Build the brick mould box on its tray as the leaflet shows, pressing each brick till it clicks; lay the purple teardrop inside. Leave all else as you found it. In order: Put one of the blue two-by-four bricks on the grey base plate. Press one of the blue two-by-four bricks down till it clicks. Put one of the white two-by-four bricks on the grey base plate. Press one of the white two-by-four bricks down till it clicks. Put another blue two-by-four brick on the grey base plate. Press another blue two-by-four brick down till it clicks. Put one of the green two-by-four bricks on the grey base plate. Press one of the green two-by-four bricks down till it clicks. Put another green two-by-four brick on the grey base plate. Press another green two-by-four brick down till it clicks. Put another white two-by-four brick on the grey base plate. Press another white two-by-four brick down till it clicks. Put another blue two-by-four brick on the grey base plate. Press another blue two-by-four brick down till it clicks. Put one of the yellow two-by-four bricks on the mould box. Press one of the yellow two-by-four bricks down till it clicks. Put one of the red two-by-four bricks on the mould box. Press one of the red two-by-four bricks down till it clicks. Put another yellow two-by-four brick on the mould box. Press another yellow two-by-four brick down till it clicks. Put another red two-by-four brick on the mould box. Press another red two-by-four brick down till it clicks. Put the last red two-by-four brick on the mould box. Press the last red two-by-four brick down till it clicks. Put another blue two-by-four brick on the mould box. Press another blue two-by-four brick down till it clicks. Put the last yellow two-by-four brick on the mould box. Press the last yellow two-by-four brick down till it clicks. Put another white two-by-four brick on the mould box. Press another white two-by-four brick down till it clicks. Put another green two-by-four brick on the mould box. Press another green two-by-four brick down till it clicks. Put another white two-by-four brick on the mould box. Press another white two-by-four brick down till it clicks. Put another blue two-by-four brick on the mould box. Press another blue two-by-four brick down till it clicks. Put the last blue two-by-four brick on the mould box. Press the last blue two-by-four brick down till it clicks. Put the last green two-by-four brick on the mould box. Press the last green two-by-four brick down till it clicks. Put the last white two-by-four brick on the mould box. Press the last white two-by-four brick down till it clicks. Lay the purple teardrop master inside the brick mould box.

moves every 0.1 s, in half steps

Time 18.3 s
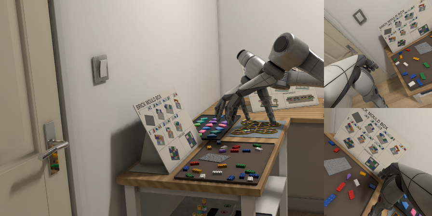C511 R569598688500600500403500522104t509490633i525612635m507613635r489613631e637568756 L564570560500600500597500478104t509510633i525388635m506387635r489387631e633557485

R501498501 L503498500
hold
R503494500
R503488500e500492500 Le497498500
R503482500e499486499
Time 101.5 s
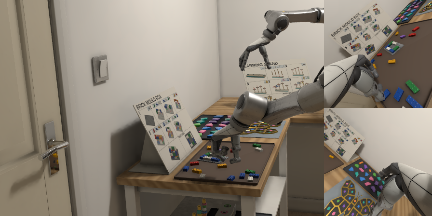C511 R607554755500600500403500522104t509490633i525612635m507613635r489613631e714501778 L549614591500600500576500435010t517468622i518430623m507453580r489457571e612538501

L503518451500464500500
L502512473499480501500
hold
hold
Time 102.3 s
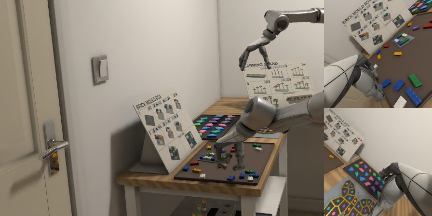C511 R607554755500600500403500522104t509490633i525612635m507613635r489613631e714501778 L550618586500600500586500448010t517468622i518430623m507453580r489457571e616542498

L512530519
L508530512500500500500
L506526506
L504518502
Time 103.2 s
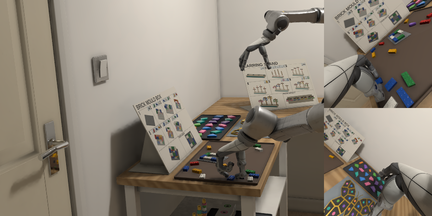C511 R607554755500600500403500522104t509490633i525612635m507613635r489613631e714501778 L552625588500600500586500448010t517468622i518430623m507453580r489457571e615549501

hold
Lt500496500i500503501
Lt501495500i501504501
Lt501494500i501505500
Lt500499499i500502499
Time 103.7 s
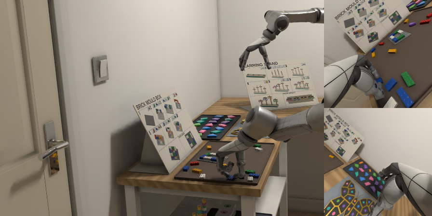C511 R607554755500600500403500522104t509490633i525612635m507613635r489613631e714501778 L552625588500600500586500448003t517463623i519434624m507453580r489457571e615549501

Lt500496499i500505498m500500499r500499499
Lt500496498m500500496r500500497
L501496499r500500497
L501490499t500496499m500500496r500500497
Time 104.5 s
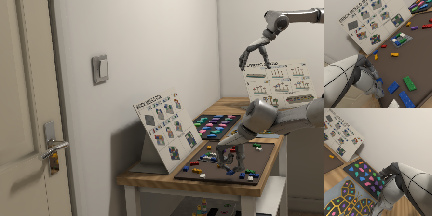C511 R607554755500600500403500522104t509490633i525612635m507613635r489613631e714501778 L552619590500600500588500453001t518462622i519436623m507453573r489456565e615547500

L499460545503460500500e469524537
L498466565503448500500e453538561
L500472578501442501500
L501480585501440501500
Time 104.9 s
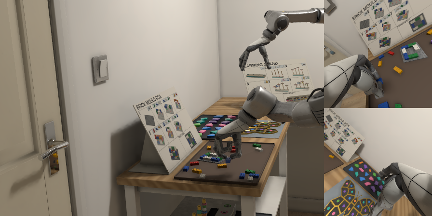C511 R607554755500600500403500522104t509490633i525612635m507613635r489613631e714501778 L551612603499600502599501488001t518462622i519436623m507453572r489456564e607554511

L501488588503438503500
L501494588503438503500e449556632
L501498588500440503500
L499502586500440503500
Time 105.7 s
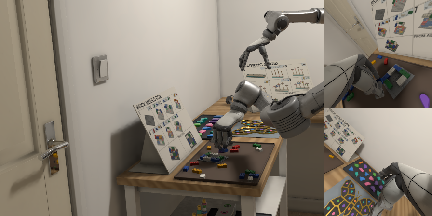C511 R607554755500600500403500522104t509490633i525612635m507613635r489613631e714501778 L551614637494600502577503564001t518462622i519436623m507453572r489456564e594571566

L500526561498452504500e471442605
L500524541500462503500e488466580
L501516524501476501500e499488554
L501506507501490501500e501496524
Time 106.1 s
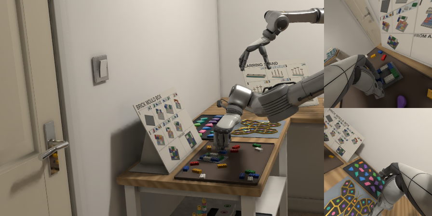C511 R607554755500600500403500522104t509490633i525612635m507613635r489613631e714501778 L550620647492600500555505583001t518462622i519436623m507453572r489456564e590564583

L501500499
hold
hold
hold
L504502499496498501500e497488514
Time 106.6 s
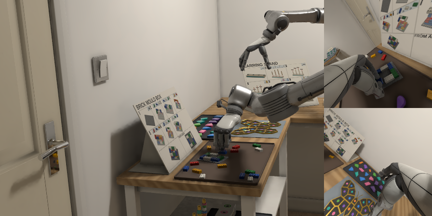C511 R607554755500600500403500522104t509490633i525612635m507613635r489613631e714501778 L550620647491600500555505583001t518462622i519436623m507453572r489456564e590563583

L504504499490496504500e494478522
L503508500489498505500
L501510501490502507500
L497510500494504506500
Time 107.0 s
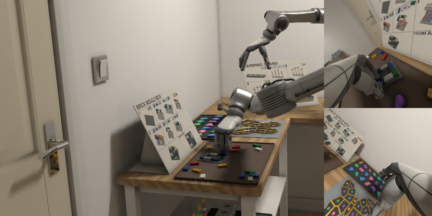C511 R607554755500600500403500522104t509490633i525612635m507613635r489613631e714501778 L550622647488599493554513583001t518462622i519436623m507453572r489456564e590561587

L496506501497504503500
L497506500
L497506500
L497504497
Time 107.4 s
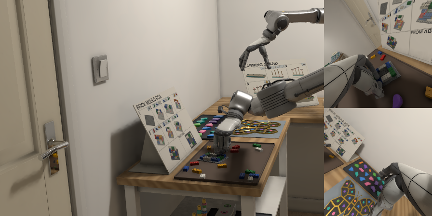C511 R607554755500600500403500522104t509490633i525612635m507613635r489613631e714501778 L549624648487599491555515582001t518462622i519436623m507453572r489456564e590562588

L497502494500502500500
L496500493503504497500
L495500491507502496500e495492486
L496500493512494492500
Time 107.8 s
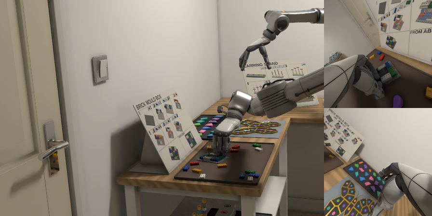C511 R607554755500600500403500522104t509490633i525612635m507613635r489613631e714501778 L549624647488599494557512581002t518462622i519436623m507453572r489456564e590561587

L496500493513488490500
L500500494512492492500
L503500497507498496500
hold
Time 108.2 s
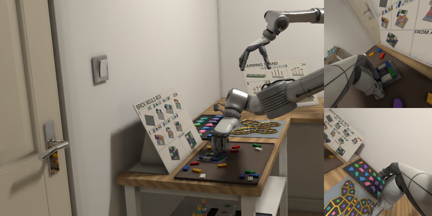C511 R607554755500600500403500522104t509490633i525612635m507613635r489613631e714501778 L548624647493600500553503585002t518462622i519436623m507453572r489456564e589561584

L503500497501502499500
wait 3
Lt500498500i500502500
L503498497t500499500i500501500
Lt500501500i500499500
L503496497
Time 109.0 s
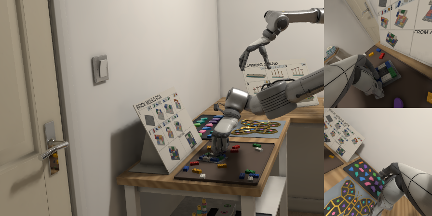C511 R607554755500600500403500522104t509490633i525612635m507613635r489613631e714501778 L549624647494600501554502584002t518462622i519436623m507453572r489456564e589561584

L503492497t500502500i500498500
L503488497t500503500i500498500m500500501r500500501
L507488490499508493500m500500504r500501504
L513492482499514487500i500499500m500500506r500501505
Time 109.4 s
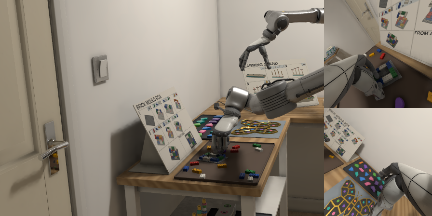C511 R607554755500600500403500522104t509490633i525612635m507613635r489613631e714501778 L549622646496600501556502583005t517465622i519434623m507453573r489456566e589560583

L510494485499512490500m499500506r500501505
hold
Li500499500r500500502
Lm500499501
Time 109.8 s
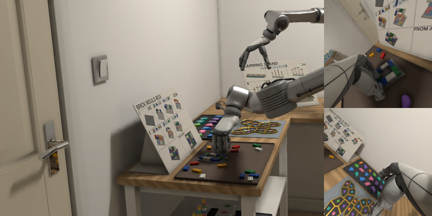C511 R607554755500600500403500522104t509490633i525612635m507613635r489613631e714501778 L551622645500600500560500580006t517466622i519433623m506454579r489457571e588560580

Lt500499500i499501500m500499501
Lt501496500i500504500
Lm500500501
Lt501496500i501505500
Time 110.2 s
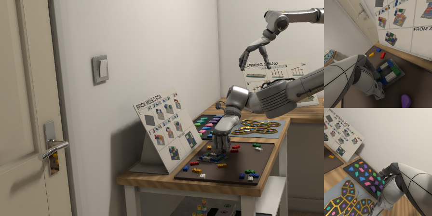C511 R607554755500600500403500522104t509490633i525612635m507613635r489613631e714501778 L551622645500600500560500580003t518463622i519435623m507453580r489457571e588560580

Lt501496500i501505500
Lt500496500
Lt501496500i500505500
Lt501496500i500505500
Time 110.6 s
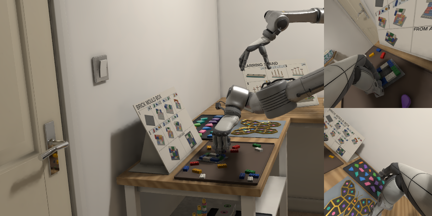C511 R607554755500600500403500522104t509490633i525612635m507613635r489613631e714501778 L551622645500600500560500580000t518458622i520440624m507453580r489457571e588560580

L503500497t501496500i500505500
L503508497t500497499i500503498
L501518499t501490496i502510494m500500498r500500498
L501524499t500494498i501506497m500500496r500500497
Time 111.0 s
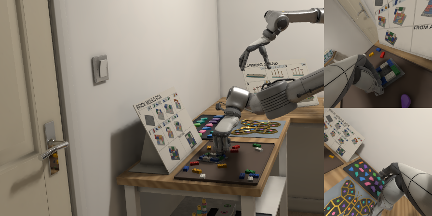C511 R607554755500600500403500522104t509490633i525612635m507613635r489613631e714501778 L551623645500600500560500580000t519455621i520444622m507453580r489457571e589560580

L503530497t501494498r500500497
L502534496t501485495i502513494m500500497r500500497
L500538497t502477490i504520488m500500497r500500497
Lt503477490m500500497r500500497e504508507
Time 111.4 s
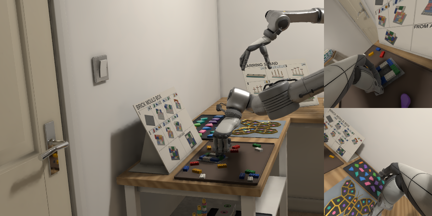C511 R608554755500600500403500522104t509490633i525612635m507613635r489613631e713501778 L551624644499600501560500580000t519454620i521444621m507453575r489457567e589561580

Lt502478491i503520489m500500497r500499497
L501534499t502479492m500500497r500499497
Lt502478492m500500497r500499497
L501530499t498507503i498492504m500500505r500501506
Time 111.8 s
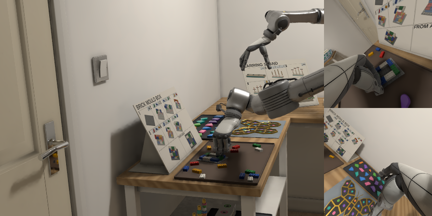C511 R607554755500600500403500522104t509490633i525612635m507613635r489613631e713502778 L551624644499600501560500580000t519455619i520445620m507453571r489456563e589560580

L501514499t498511503i498488503r500500507
L501492499t497514504i497485504r500501506
L503478497t497515504i497485504m500500502r500500503e493482501
L501470499499502499500t498512503i498489503m500500502e487466501
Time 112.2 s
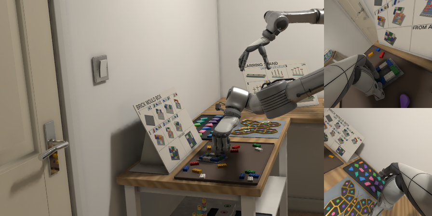C511 R606554755500600500403501522104t509490633i525612635m507613635r489613631e713501778 L550622645500600500560500580008t517467622i518432623m507453577r489457570e588559580

L500458508500518500500t499503500i499496501m500500502e482450501
L495450524500536500500t500499500i500501500m500500502r500500501e482446501
L488454548500552500500m500500502e486450511
L480466566500562500500t500498499e490456518
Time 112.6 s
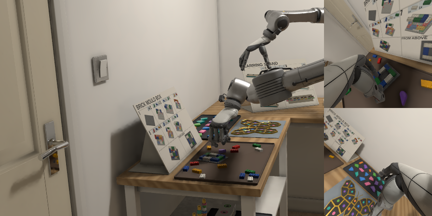C511 R607554755500600500403500522104t509490633i525612635m507613635r489613631e714501778 L549614650500600500576500565013t516470623i518429624m507453580r489457571e584549580

L477480577500566500500
L477492580503566500500
L478506576503564500500e504502524
L480516569503560500500
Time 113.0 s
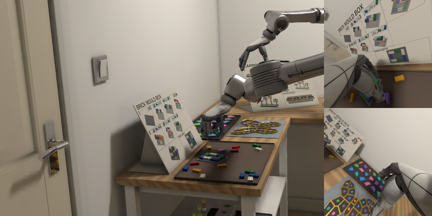C511 R607554755500600500403500522104t509490633i525612635m507613635r489613631e714501778 L544612666501600499597499524011t517469622i518429624m507453580r489457571e584544585

L485522551501548501500
L489520532503536503500
L495514515504520502500
hold
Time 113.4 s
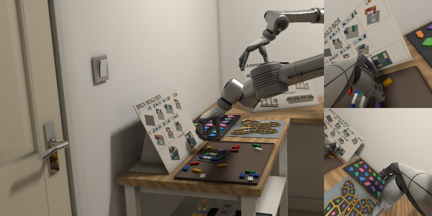C511 R607554755500600500403500522104t509490633i525612635m507613635r489613631e714501778 L542616675500600499600500497011t517469622i518429624m507453580r489457571e585546587

L501500499
hold
L503500497500500500500
hold
L501498499
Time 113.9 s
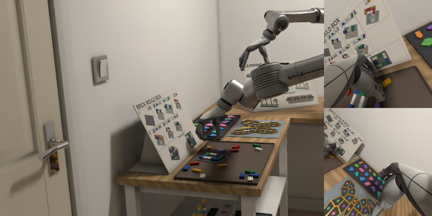C511 R607554755500600500403500522104t509490633i525612635m507613635r489613631e714501778 L542617675500600500600500497011t517469622i518429624m507453580r489457571e585546587

hold
L501500499
L501510507500498500500
L500520514500496500500
L501528516
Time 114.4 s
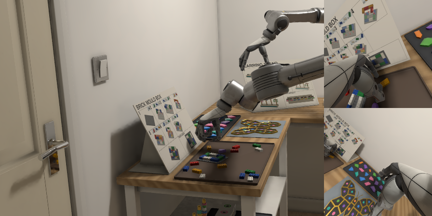C511 R607554755500600500403500522104t509490633i525612635m507613635r489613631e714501778 L542619676501600500600499498011t517469622i518429624m507453580r489457571e586548590

L500528508
L501524501
L501518499
L503510497501500501500e503504509
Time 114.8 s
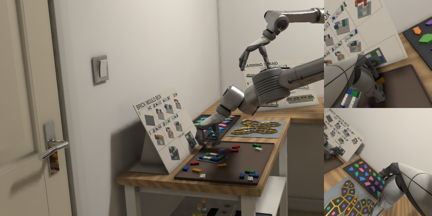C511 R607554755500600500403500522104t509490633i525612635m507613635r489613631e714501778 L541624678501600499600499499011t517469622i518429624m507453580r489457571e587551592

L503504497
L501500499
hold
hold
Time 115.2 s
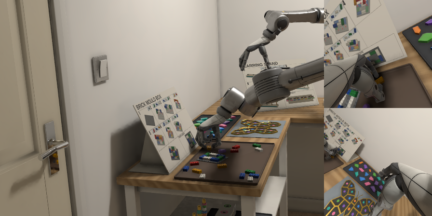C511 R607554755500600500403500522104t509490633i525612635m507613635r489613631e714501778 L541625678500600500600500499011t517469622i518429624m507453580r489457571e587551593

hold
Lt500497501i500504500
Lt501496501i501506500
Lt501496500
hold
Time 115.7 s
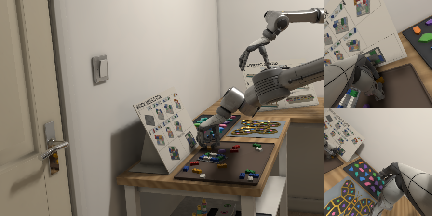C511 R607554755500600500403500522104t509490633i525612635m507613635r489613631e714501778 L541625678500600500600500499005t517465622i519435624m507453580r489457571e587551592

Lt500496499i500504499m500500499r500500499
Lt500499500i500502500m500499500r501500500
hold
Lt500497499i501504498m500500499r500500499
L500496497m500500496r499500497
L502490496t500496499
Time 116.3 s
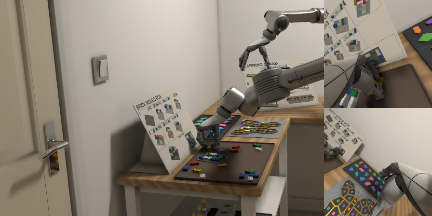C511 R607554755500600500403500522104t509490633i525612635m507613635r489613631e714501778 L541625678500600500600500499002t517463622i519437623m507453577r489457569e587551592

L503480497t500496499m500500497r500500497
L501470499m500500497r500500497
L503460489500506500500m500500497r500500497
L505452468501516501500m500500497r500499497
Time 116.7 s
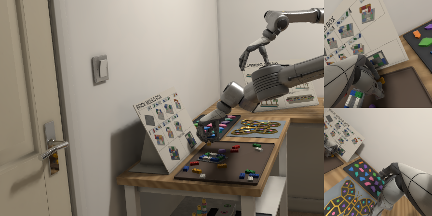C511 R607554755500600500403500522104t509490633i525612635m507613635r489613631e714501778 L542618677500600500600500496002t517463622i519437623m507453574r489457566e586548590

L507452438504526502500e477464409
L511460413507534502500e480462378
L512474394506540500500
L514488387506540500500
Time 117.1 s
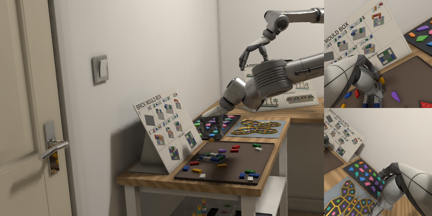C511 R607554755500600500403500522104t509490633i525612635m507613635r489613631e714501778 L543611659498600504596503472002t517463622i519437623m507453572r489456564e582541567

L515504389506540500500
L514518396506538500500e526492376
L511526413506532500500e526494403
L509530437504526499500
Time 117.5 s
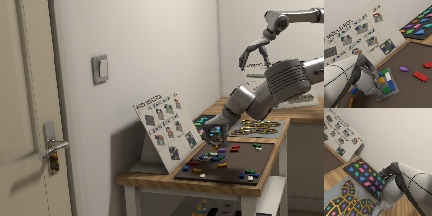C511 R607554755500600500403500522104t509490633i525612635m507613635r489613631e714501778 L545615640499600508586505449002t517463622i519437623m507453572r489456564e586540541

L505526462501516499500
L503514483501508499500
L502502493
hold
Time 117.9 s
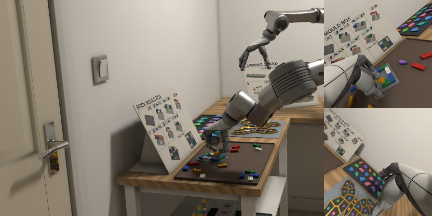C511 R607554755500600500403500522104t509490633i525612635m507613635r489613631e714501778 L546618637500600509583505444002t517463622i519437623m507453572r489456564e588540536

hold
hold
L496500501492502488500
L491504505485502476500
L490506507484502474500
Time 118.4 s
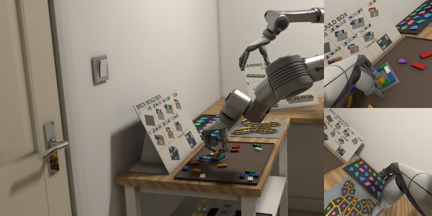C511 R607554755500600500403500522104t509490633i525612635m507613635r489613631e714501778 L545618637508600504583495444002t517463622i519437623m507453572r489456564e586535541

L496512504485500478500
L497510500
L501506499
L502504496
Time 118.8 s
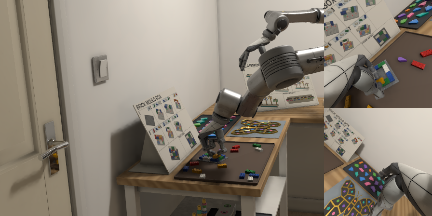C511 R607554755500600500403500522104t509490633i525612635m507613635r489613631e714501778 L545621638518598497582483444002t517463622i519437623m507453572r489456564e584531547

L503504497
L504504496
L507502493
Lt501495498i500502500m500500499r500499499
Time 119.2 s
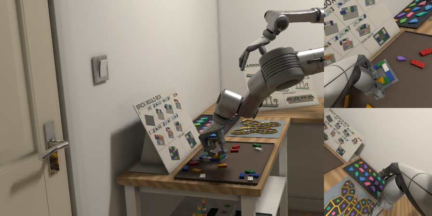C511 R607554755500600500403500522104t509490633i525612635m507613635r489613631e714501778 L545621637518598497582484444002t517463622i519437623m507453572r489456564e584532546

L503500492
L502500490501500501500
L502500490504500507500
L504500493510500513500
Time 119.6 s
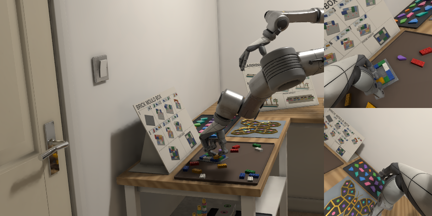C511 R607554755500600500403500522104t509490633i525612635m507613635r489613631e714501778 L545621636516599498582486444002t518463622i519437624m507453571r489455563e584533544

L507500496512500516500
L509500497508500512500
hold
hold
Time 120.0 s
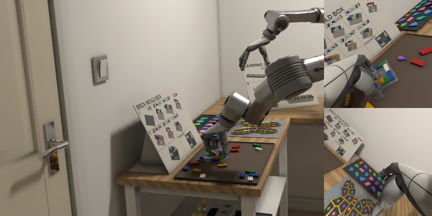C511 R607554755500600500403500522104t509490633i525612635m507613635r489613631e714501778 L546621636508600503583495444002t518462622i519436624m507453571r489455563e586538540

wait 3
Lt500499500i500502500
L501498499t500501500i500501500
Li500499500
L503496497500502503500t500501500
L500490494497506508500t500501500i500498500
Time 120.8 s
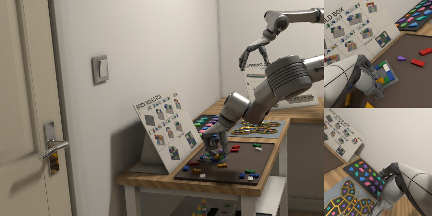C511 R607554755500600500403500522104t509490633i525612635m507613635r489613631e714501778 L546621636508600503582496443003t517463622i519436624m507453571r489455563e587538540

L496486490493510515500t500502500i500497500m500500502r500501502e499488499
L496488493495508513500m500500505r500501505
Lm500500506r500501506
Lt500501501m500500506r500501505
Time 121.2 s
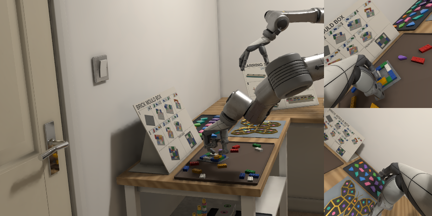C511 R607554755500600500403500522104t509490633i525612635m507613635r489613631e714501778 L545619635500600500580500439006t517465622i519433624m507453576r489456568e586536539

hold
Lt500499501i500502500m499500503r500501502
Lt501496500i500505500r500500501
Lt501494500i500505500r500500501
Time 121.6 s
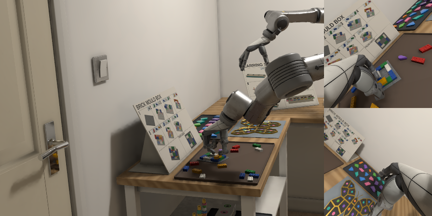C511 R607554755500600500403500522104t509490633i525612635m507613635r489613631e714501778 L545619635500600500580500439004t517464623i519434624m507453580r489457571e587536539

Lt501494500i500506500
Lt501495500i501506500
Lt501494500i501506500
L501500499i501506499
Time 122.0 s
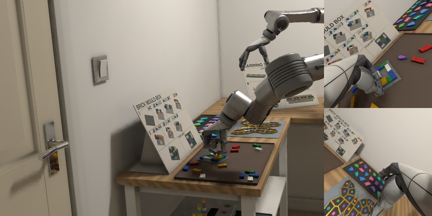C511 R607554755500600500403500522104t509490633i525612635m507613635r489613631e714501778 L545619635500600500580500440000t518457623i520441624m506453580r489457571e587536539

L501508499t501494498i501506497m500500499r500500499
L503518497t502485493i503515491m500500497r500500497
L502524496t501490496i501510495m500500496
L504530496t502483493i503515492r500500497
